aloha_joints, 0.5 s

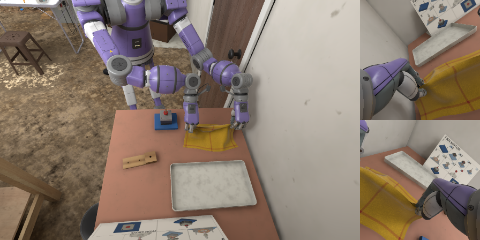R joints 94 -3 -90 68 34 -87 97, 571 85 877, 1 -1 -100, 93 -37 1, 2, tips 14 36 123, 18 49 125, 4 56 123, -12 48 122. L joints 63 20 -4 70 32 -72 -20, 646 276 879, 2 0 -100, -96 29 -2, 1, tips 17 -31 124, 23 -46 124, 5 -48 125, -13 -47 122. Torso joints 452. Base. Camera 960 -206 1564, -52 30 -80, 43 90 6
[1.091, 0.347, -0.074, 1.218, 0.554, -1.265, -0.349, 0.01, 0.017, -0.031, 0.124, 0.023, -0.046, 0.124, 0.005, -0.048, 0.125, -0.013, -0.047, 0.122, 1.640, -0.046, -1.575, 1.187, 0.589, -1.525, 1.686, 0.02, 0.014, 0.036, 0.123, 0.018, 0.049, 0.125, 0.004, 0.056, 0.123, -0.012, 0.048, 0.122, 0.452, 0.000, 0.000, 0.000]

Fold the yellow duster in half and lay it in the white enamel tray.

[1.146, 0.364, -0.076, 1.284, 0.558, -1.376, -0.305, 0.00, 0.016, -0.048, 0.119, 0.020, -0.037, 0.120, 0.005, -0.042, 0.122, -0.013, -0.047, 0.121, 1.702, -0.026, -1.514, 1.262, 0.628, -1.616, 1.656, 0.00, 0.016, 0.051, 0.118, 0.019, 0.037, 0.121, 0.004, 0.056, 0.123, -0.012, 0.048, 0.122, 0.452, 0.000, 0.000, 0.000]
